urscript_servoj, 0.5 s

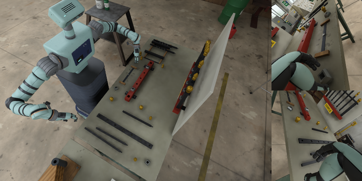R joints -22 61 43 127 121 -96 7, 301 -421 141, 0 0 -100, 82 58 0, 39, tips 12 13 105, 20 65 106, 6 65 105. L joints -7 62 8 118 106 -79 -12, 356 355 30, 0 0 -100, -63 78 0, 46, tips 12 -10 105, 20 -68 105, 5 -69 105. Torso joints 262. Base. Camera 798 -531 1015, -23 49 -84, 88 48 4
servoj([-0.3815, 1.0671, 0.7515, 2.2143, 2.1147, -1.6777, 0.1257]) # right
rq_move(131) # right
set_thumb([0.012, 0.013, 0.105]) # right
set_index([0.020, 0.065, 0.106]) # right
set_middle([0.006, 0.065, 0.105]) # right
servoj([-0.1193, 1.0891, 0.1448, 2.0682, 1.8548, -1.3728, -0.2143]) # left
rq_move(110) # left
set_thumb([0.012, -0.010, 0.105]) # left
set_index([0.020, -0.068, 0.105]) # left
set_middle([0.005, -0.069, 0.105]) # left
set_torso([0.262])
set_base([0.000, 0.000, 0.0000])

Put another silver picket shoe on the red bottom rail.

rq_move(132) # right
set_middle([0.006, 0.066, 0.105]) # right
servoj([-0.1170, 1.0567, 0.1164, 2.0442, 1.8186, -1.3584, -0.2470]) # left
set_thumb([0.013, -0.010, 0.105]) # left
set_base([0.000, 0.000, -0.0001])
